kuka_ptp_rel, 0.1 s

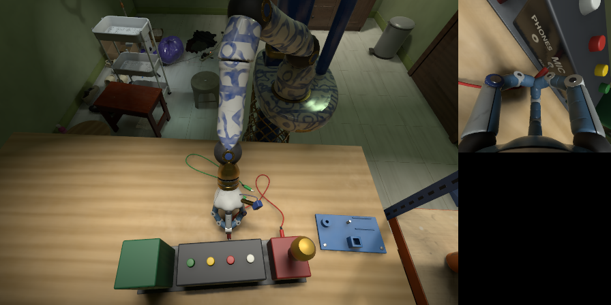R joints 53 48 25 103 48 5 -27, 597 -257 845, 59 0 -81, 40 -87 29, 0, tips 0 -8 134, 5 4 130, -8 7 134. Torso joints 531. Base. Camera 758 -252 1516, -55 0 -84, 0 100 -1

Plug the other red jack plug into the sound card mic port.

PTP_REL {A1 -1.16, A2 0.09, A3 -0.94, A4 -0.76, A5 0.10, A6 0.45, A7 0.60}
GRIP(2.3)
SET_middle({middle_x 0.5, middle_y -0.1, middle_z -1.0})
